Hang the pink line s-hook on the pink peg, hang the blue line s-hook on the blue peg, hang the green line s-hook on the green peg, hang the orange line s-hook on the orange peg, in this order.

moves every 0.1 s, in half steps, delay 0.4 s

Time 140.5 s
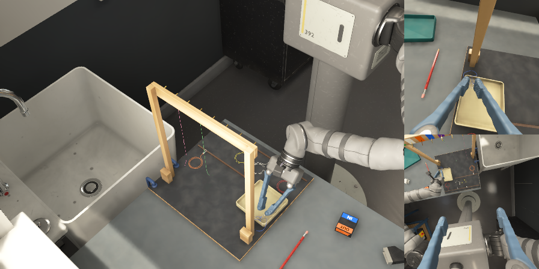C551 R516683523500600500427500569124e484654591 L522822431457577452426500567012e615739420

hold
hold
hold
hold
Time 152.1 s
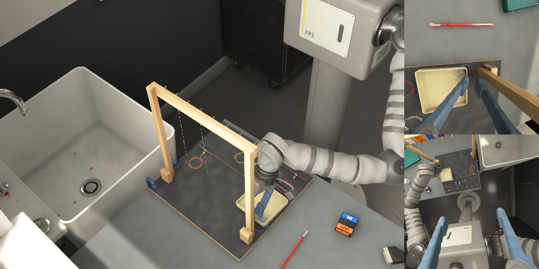C551 R516683522500600500427500569124e484654591 L516822427480596479425471440016e609784442

L502502500498496500500
hold
hold
hold
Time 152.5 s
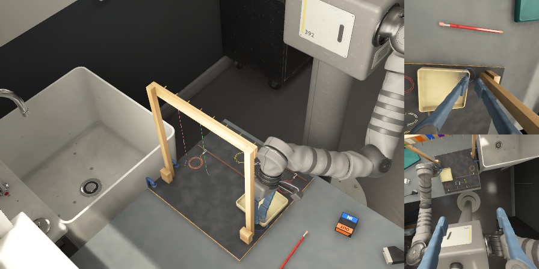C551 R516683523500600500427500569124e484654591 L517823426481596480432473431016e603796457

hold
hold
hold
hold
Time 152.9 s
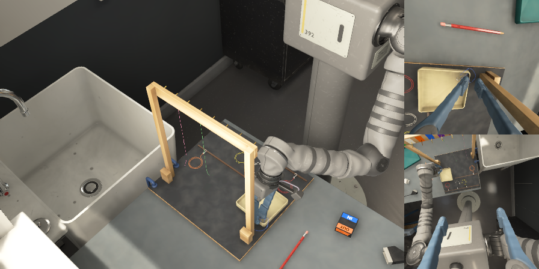C551 R516683523500600500427500569124e484654591 L517823427481596480433472431016e603796457

hold
hold
hold
hold
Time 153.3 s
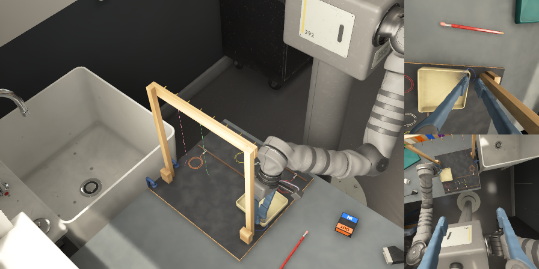C551 R516683523500600500427500569124e484654591 L517823427481596480433472431016e603796457

hold
hold
hold
hold
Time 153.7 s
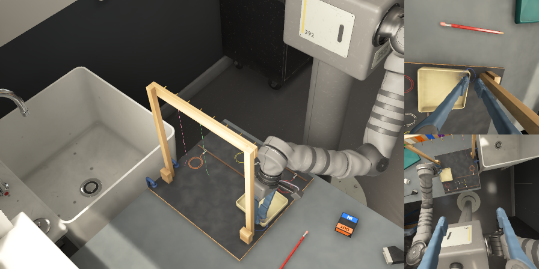C551 R516683523500600500427500569124e484654591 L517823427481596480433472431016e603796457

hold
hold
hold
hold
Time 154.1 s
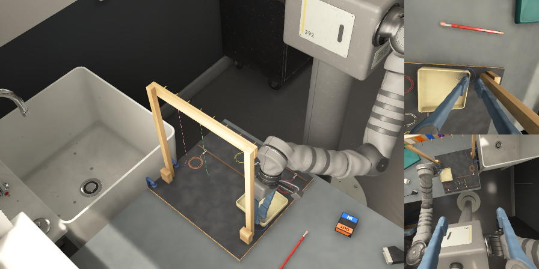C551 R516683523500600500427500569124e484654591 L517823427481596480433472431016e603796457

hold
hold
hold
hold
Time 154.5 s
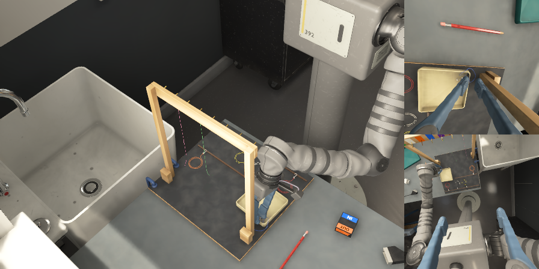C551 R516683523500600500427500569124e484654591 L517823427481596480433472431016e603796457

hold
hold
hold
hold
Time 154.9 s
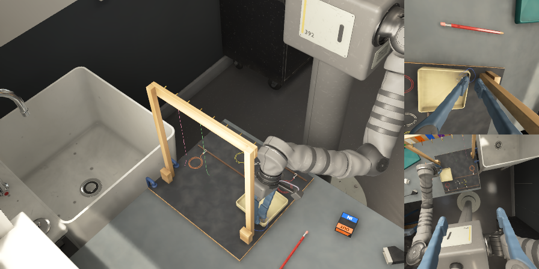C551 R516683523500600500427500569124e484654591 L517823427481596480433472431016e603796457

hold
hold
hold
hold
